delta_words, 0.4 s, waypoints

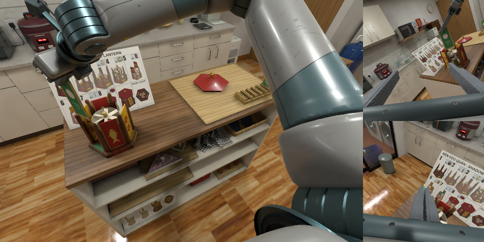R -343 250 420, -68 62 39, 50 1 87, 3. L -609 289 63, 24 7 97, 92 31 -25, 128. Base. Head -28 45. Camera 581, 0 70 71, 100 0 0

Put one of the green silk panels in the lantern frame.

R down 107 near 1 tipaway 0 close 3 L right 0 B500500500
